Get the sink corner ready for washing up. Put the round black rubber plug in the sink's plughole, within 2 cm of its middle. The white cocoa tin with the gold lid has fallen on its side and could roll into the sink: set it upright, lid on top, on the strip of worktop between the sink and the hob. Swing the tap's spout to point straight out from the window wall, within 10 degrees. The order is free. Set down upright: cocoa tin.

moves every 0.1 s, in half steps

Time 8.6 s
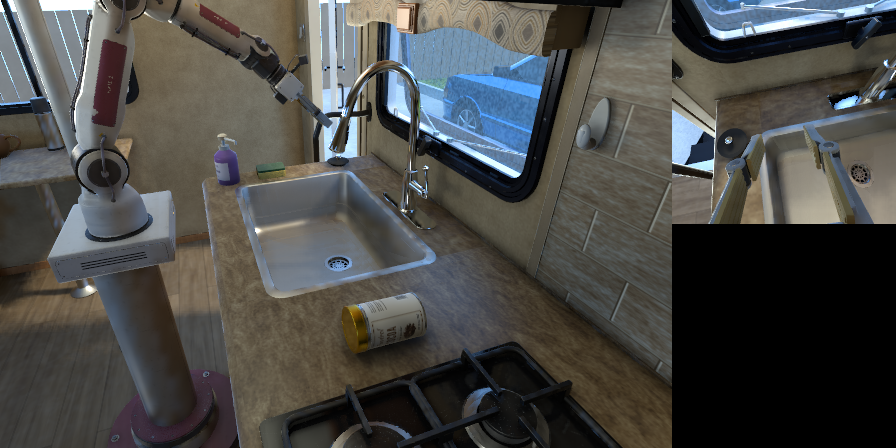C530 R486588562566573516531493405054

R509584612504482509500
R510586611506484508500
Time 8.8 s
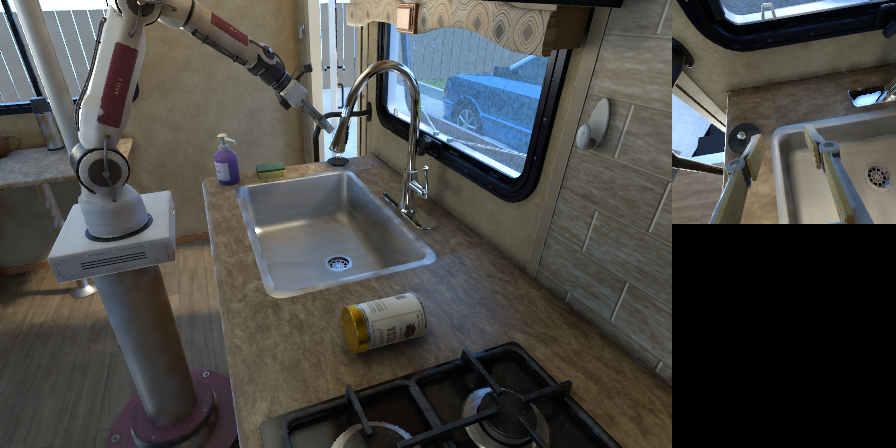C530 R487595572563575520536495407054

R511588608505484506500
R513590604505484506500
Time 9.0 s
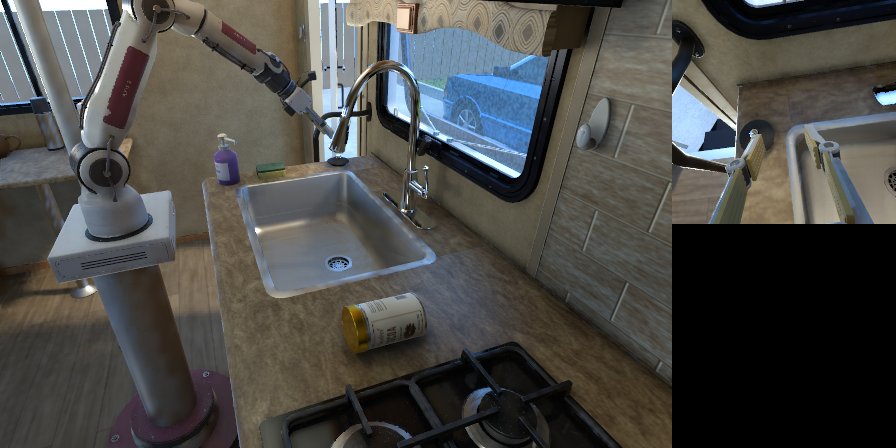C530 R488602581561576524540497408054

R512586595503486505500
R512576582505488504500
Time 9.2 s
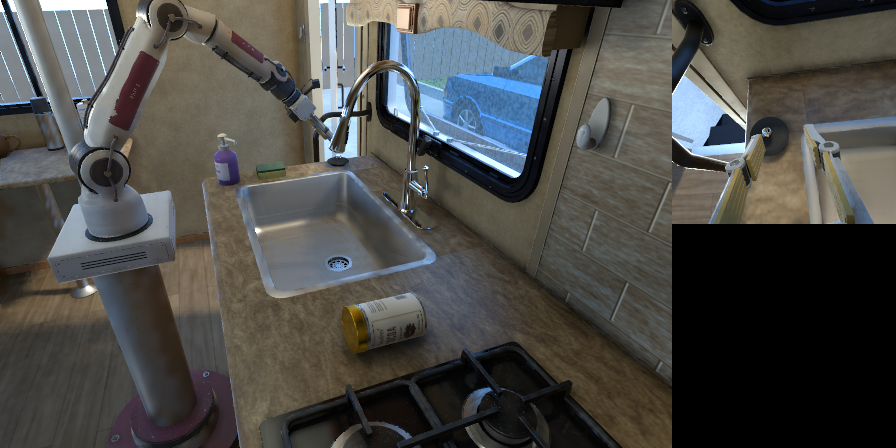C530 R489609589559577527544498410054

R510558562504490502500
R508540541504492502500
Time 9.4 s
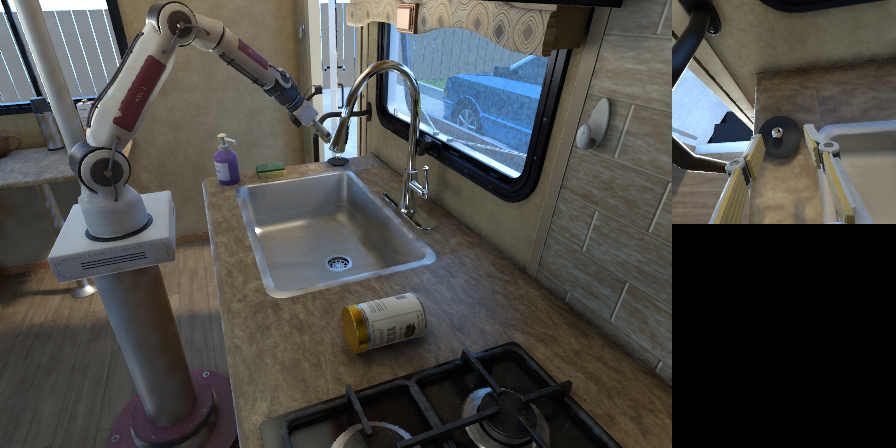C530 R490614594557577529546499411054

R505522524
hold
